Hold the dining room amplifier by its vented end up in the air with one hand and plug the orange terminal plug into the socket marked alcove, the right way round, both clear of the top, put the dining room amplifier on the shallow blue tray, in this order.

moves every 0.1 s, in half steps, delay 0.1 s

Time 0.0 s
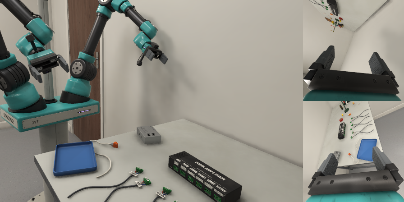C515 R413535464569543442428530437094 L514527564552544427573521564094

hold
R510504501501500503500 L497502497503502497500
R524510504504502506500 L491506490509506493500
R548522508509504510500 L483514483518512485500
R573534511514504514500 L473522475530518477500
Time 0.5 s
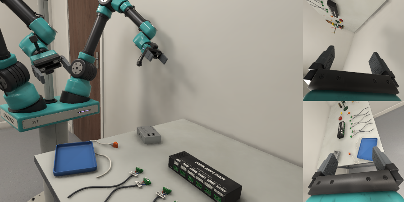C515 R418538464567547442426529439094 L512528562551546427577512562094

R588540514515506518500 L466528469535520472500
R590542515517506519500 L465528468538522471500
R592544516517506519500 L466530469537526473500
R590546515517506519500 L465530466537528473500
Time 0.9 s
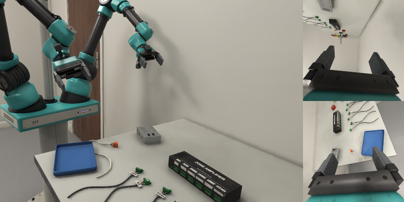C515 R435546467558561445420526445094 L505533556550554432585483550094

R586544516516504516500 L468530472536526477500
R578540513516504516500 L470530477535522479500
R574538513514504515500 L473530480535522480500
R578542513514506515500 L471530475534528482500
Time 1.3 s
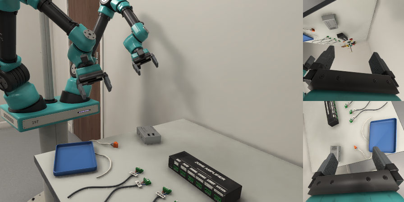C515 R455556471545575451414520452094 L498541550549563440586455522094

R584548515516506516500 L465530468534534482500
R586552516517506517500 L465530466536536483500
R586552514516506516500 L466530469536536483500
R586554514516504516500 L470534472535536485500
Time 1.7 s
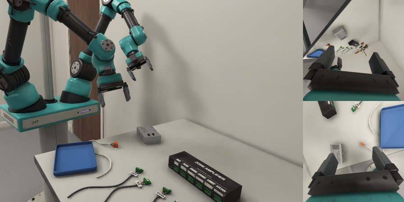C515 R473566474532585459410514459094 L491547543543573446581442487094

R584554515515504518500 L469534474536536487500
R584554515515506518500 L469534474536536487500
R583556517516506516500 L469534474536538487500
R579556515516506516500 L469532474534538489500
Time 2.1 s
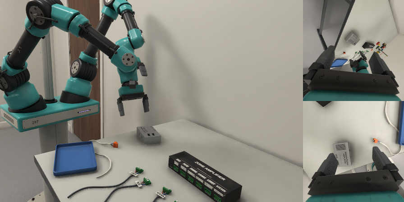C515 R491578478518593468407506464094 L484554538538582457566443451094

R576552514514506515500 L470532477531536492500
R554536510509504510500 L478522484521526495500
R534522506505502504500 L489512490514516496500
R516510502502500501500 L495506496507508498500
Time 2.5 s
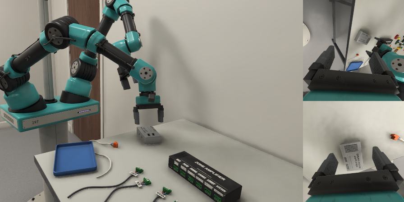C515 R503586480509596475406501467094 L479559534534587464552450430094

R508506501501500503500 L499504497
L498502499500502500500
hold
hold
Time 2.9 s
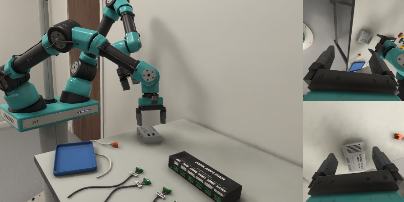C515 R505587481508597476406500467094 L479560534533587465549452427094

R500502500
R503512499
R503526497
R506548494
R507562492
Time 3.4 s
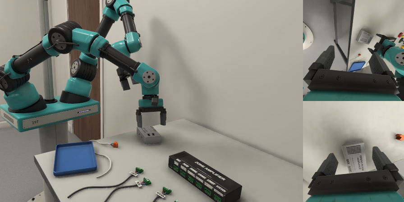C515 R506591480508597476406500467094 L479560534533587464549452428094

R505562493
R503552492
R502536494
R501522496
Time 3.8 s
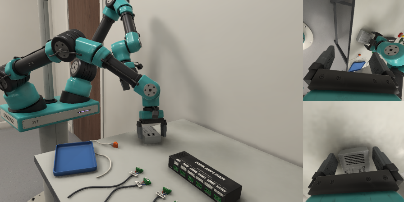C515 R507602479508597476406500467094 L479560534533587464549452428094

hold
hold
R500500500500498500460
R500500500500498500460
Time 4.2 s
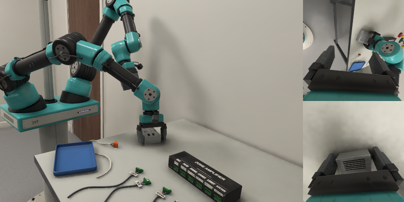C515 R507605478508597476406500467092 L479560534533587464549452428094

R500500500500500500460
R500500500501500498460
R500500500500500500490
R500500500500500500490
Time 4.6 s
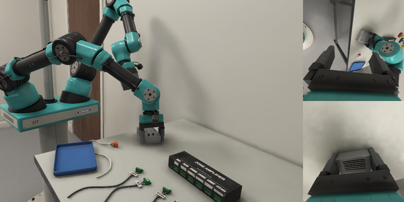C515 R507605478509597476406500466074 L479560534533587464549452428094

R500500500500500500490
hold
hold
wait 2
R500490500
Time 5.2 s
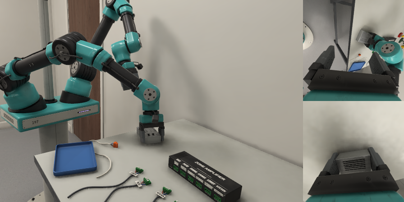C515 R507605478508597476406500466074 L479560534533587464549452428094

R501478498
R492462493501498503500
R477454481502496505500 L501500498502500501460
R456456463505492510500 L497506484504504499460
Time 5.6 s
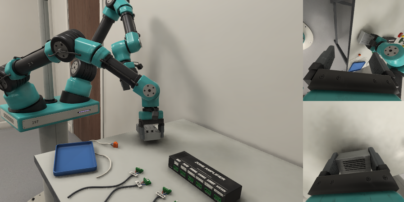C515 R505600477508597476406499465074 L479560534533587465549452427094

R437466450506486513500 L493516466507510498460
R426476440507484515500 L488530438513518500463
R421476436507484517500 L484540418517526500500
R423482437506486519500 L481544409520528498500
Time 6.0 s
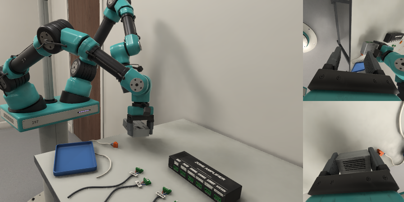C515 R492593466501598480411492456074 L477564524530590468541458419058

R421484436506484519500 L481544409522528499500
R421490436509484518500 L483544405522528499500
R421492436507484517500 L482542407520530498500
R420496433506484519500 L483544405520530498500
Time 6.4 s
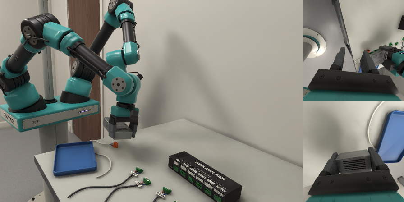C515 R473590450489598484420482443074 L473575501524594478520473406044

R419498435506484519500 L482544407520528498500
R419502435509484518500 L483544405520528498500
R421504436507484517500 L484542407520530498500
R423510437506484519500 L484542407520528498500
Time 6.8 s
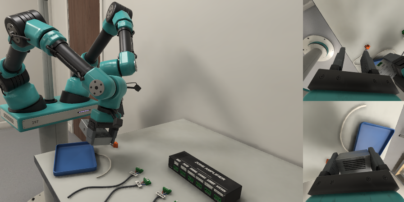C515 R457590438479597487429476434074 L470583483522597487501486401044

R426508440507484517500 L485540412520526498500
R447506458504490512500 L489530437513520500500
R465504473501494509500 L493520459508514501500
R485502488502496505500 L497508480
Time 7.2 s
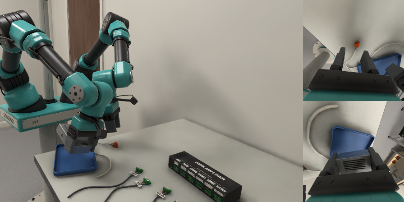C515 R443592426470595487439471426074 L467591466520598496483499401044

R492502493 L498504489501502498500
L499500496501502498500
R498498499499500502500
L500500500
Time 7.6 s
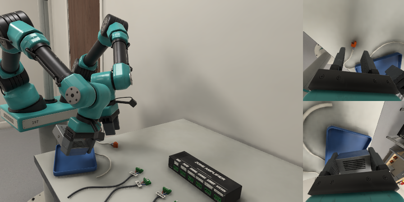C515 R442593425469594488440471426074 L467591465521598496481500402044

hold
hold
L499512502500504500492
L497526501500508500500
L493544502500512500500
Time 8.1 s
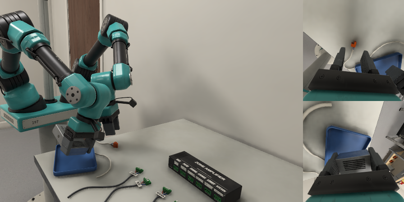C515 R442593425469594488440470426074 L467592465521598496480500402040

L490554503500514500500
L494548504500510500500
L497538503
L500522500
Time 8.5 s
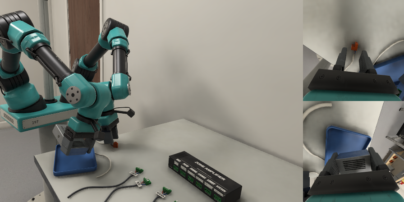C515 R442593425469594488440470426074 L465602465520598494472500404036

L500514500
hold
hold
L500500500500500500464
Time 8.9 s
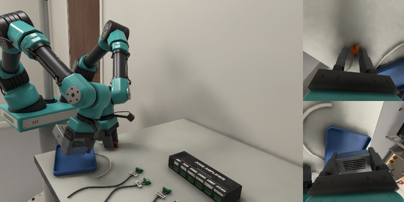C515 R442593425469594488440470426074 L465606465520598494471500404036

hold
hold
hold
hold
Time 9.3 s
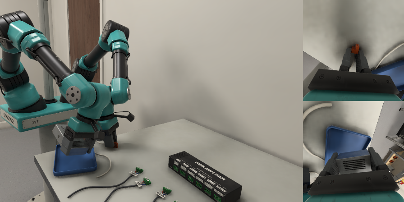C515 R442593425469594488440470426074 L465606465520598494471500404015

hold
hold
hold
L500488500
L500476500
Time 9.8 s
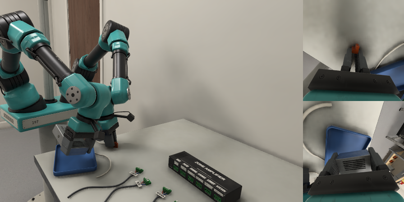C515 R442593425469594488440470426074 L465605465520598494471500404014

L498464499499506496500
L496458501500516487500
L492458499502528477500
L487464500502536469500
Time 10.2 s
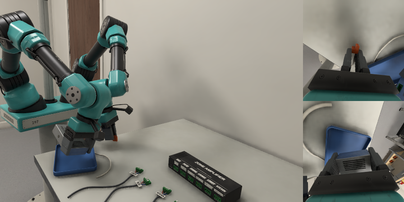C515 R442593425469594488440470426074 L464597465528596491460503408014

L485468499504540465500
L485470499503540463500
L484472498503542463500
L484472498503542463500
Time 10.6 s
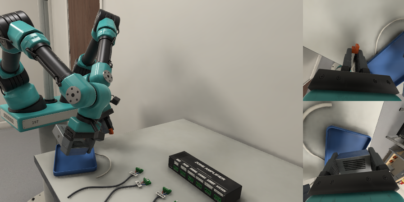C515 R442593425469594488440470426074 L461591465546587483440516422014

L484474498503542463500
L484476498504542465500
L484476498504542465500
R499500502 L482476498502542465500
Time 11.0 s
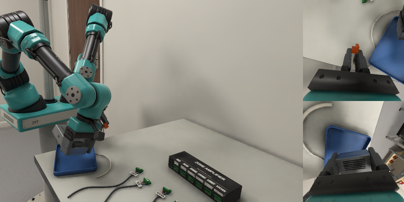C515 R442593425469594488440470426074 L458585465561571465424539448014

L480478497502540465500
L478482496502540465500
L478482496503542463500
L476482496503542463500
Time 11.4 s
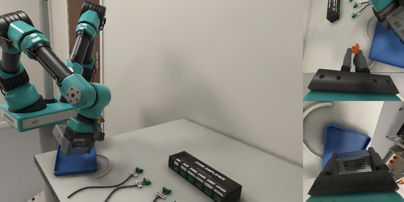C515 R442593425469594488440470426074 L454581464564557448424557469014

L475484493502540465500
L473486493502540465500
L471488492502542465500
L471488492501540466500
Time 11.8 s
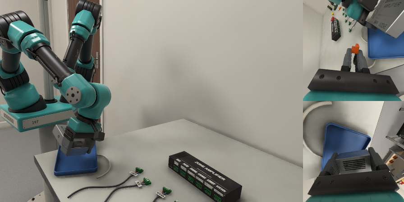C515 R442593425469594488440470426074 L447577463557540428439579496014

L479490495500530475500
R497498501 L486494497499518485500
L494498498501508492500
R500498500 L498498499499504496500
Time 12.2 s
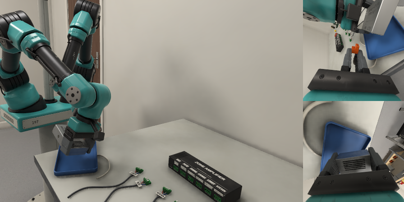C515 R442593426469594488440470426074 L444576462550533420450586504014

L500500500501502498500
L500500500
hold
hold
hold
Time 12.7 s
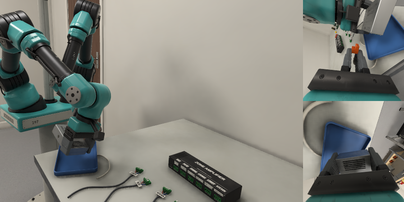C515 R442593425469594488440470426074 L444576462549533419451587505014

R500488500 L498504495
R500478500 L493508489
R500472500 L488514479
R500472500 L487518472
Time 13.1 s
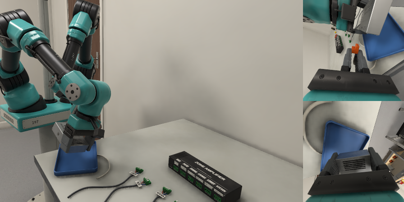C515 R442589426469594488440470426074 L443578459549533419451587505014

R500478500 L486516474
R500486500 L489514477
L493508485
L497506490
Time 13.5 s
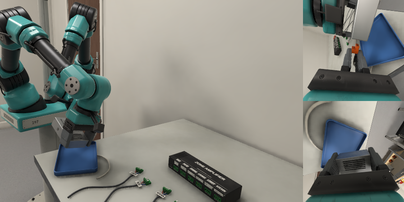C515 R442586425469594488440470426074 L440581454549533419451587505014

hold
R500498500
hold
hold
L499500497500498500500
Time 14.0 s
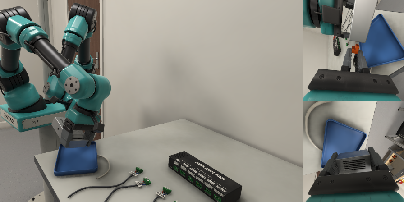C515 R442586425469594488440470426074 L440581454549533419451587505014

L498500493
L497500490
L499500491
L499500491
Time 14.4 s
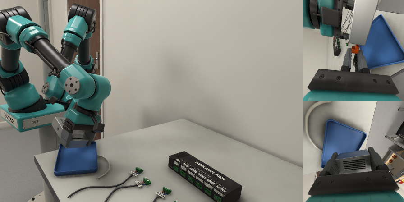C515 R442586425469594488440470426074 L440581452550533420451587505014

L499500491
L496500492
L497500490
L499500502
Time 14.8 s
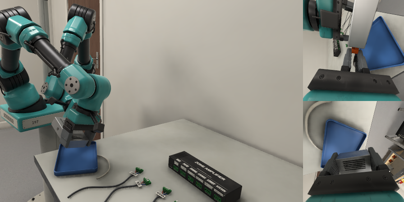C515 R442586425469594488440470425074 L440581450550533420451587505014

hold
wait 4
L501500498
hold
R501498503500502500500 L501500496
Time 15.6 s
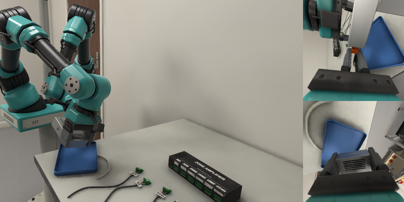C515 R442586425469594488440470426074 L440581451550533420451587505014

L501500496
L502502494
L502502494
R501500503 L504502495
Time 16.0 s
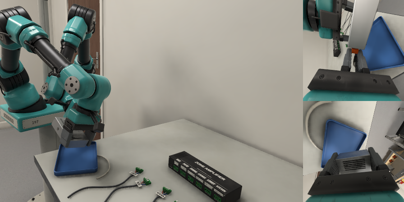C515 R442586425469594487440470426074 L440581450550533420451587505014

L504502495
R501500504500504500500 L500500494
R500498506 L498498495500500500500
R504498508499504502500 L494496492
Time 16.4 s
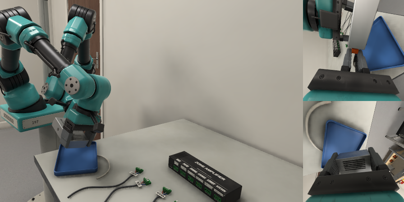C515 R442586425469594487439470426074 L440581450550533420451587505014

R505500510499506502500 L493496489
R505500510498508499500 L490496486497502501500
R505500510498510499500 L491494484
R507500511 L491494482
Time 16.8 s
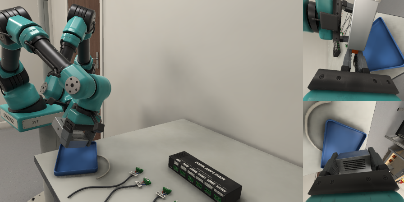C515 R442586425468594487440470426074 L439581450550533420451587505014

R508502513498512499500 L491494484
hold
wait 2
R506500508498510499500 L496496488
R506500506498508499500 L497496490499504502500
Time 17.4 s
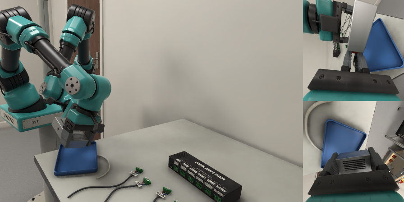C515 R442586425468594487440470426074 L439581449550533420450587505014

R502500505498504499500 L498498495
R501498503500502500500 L501498498500502500500
R500498500500500500500 L501500498
R499498497500498500500 L502500501
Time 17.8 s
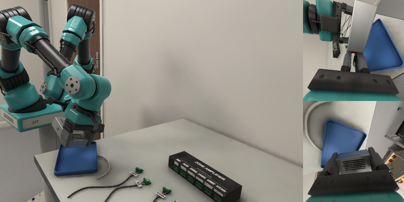C515 R442586425468594488440470426074 L439581449549533419450587506014

R499498497 L501500503
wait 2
L502502501
R500498500 L500502500500500500522
hold
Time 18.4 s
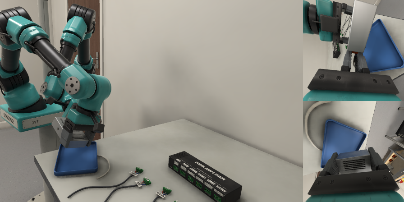C515 R442586425468594488440470426074 L439581449548533419450587506014

hold
hold
hold
hold
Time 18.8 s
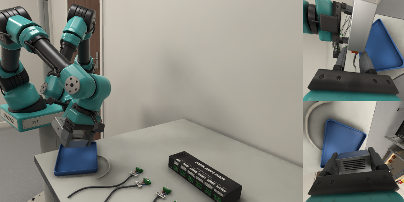C515 R442586425469594487440470426074 L439581449548533419450587506036

L499500502
L497498509
L495494521
L488488540
R500500500501502498500 L483486555502500501500
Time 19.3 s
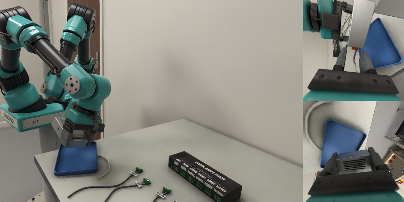C515 R442586425468594487440470426074 L438580454548533419450587506036

R500506500499506496500 L483490560507500505500
R498512499498512489500 L489494560514500509500
R498522499493520478500 L495500556521502514500
R496528499489530471500 L498504554526502516500
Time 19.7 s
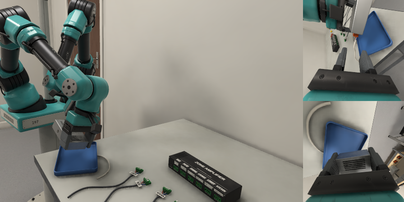C515 R442589425476596487431474432074 L435578467545543422445583514036

R497528497489534466500 L500506555529502519500
R497522497487534464500 L500506555531502520540
R495520496487534464500 L500506555531504520540
R497516497489532466500 L497506556531504520540
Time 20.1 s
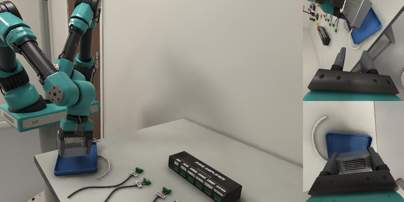C515 R441595424498598481411489455074 L434579479537565433435569532050

R497510497493522476500 L498506554529502519540
R498504499497514484500 L498504552527502518535
R500502500498508493500 L499502538523504514500
R500502500499504497500 L500502525515502512500
